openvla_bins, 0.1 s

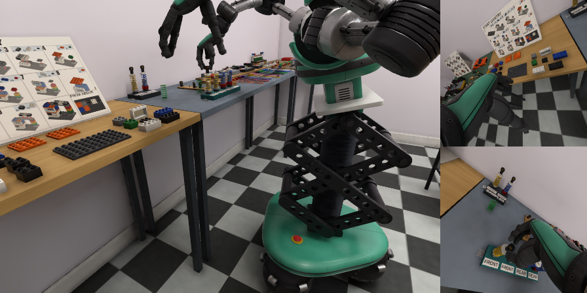R -56 -341 1017, 3 91 41, -77 -24 59, 24, tips 15 27 124, 24 66 126, 6 66 125, -10 41 60, -21 39 55. L -54 -211 522, 4 91 42, 99 1 -12, 96, tips 15 12 123, 21 -106 124, 4 -106 125, -13 -107 122, -28 -104 102. Base. Camera 1042, -3 -91 -41

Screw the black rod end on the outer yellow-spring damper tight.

128 128 128 126 94 113 68 128 128 128 128 128 128 128 128 128 128 128 128 128 128 128 128 128 128 128 128 128 255 128 128 128 128 128 128 128 128 128 128 128 128 128 128 128 128 128 128
